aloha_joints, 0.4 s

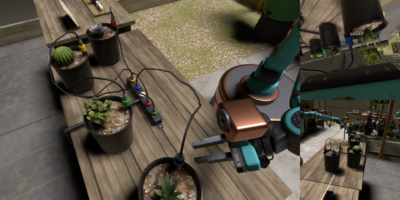R joints -31 23 77 -64 56 84, 949 345 249, 80 -39 -45, 44 90 0, 28. Camera 1134 459 685, -27 -57 -78, -90 44 -1
[-0.547, 0.410, 1.336, -1.124, 0.984, 1.473, 0.25]

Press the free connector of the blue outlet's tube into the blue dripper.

[-0.602, 0.313, 1.264, -0.599, 1.265, 1.153, 0.27]
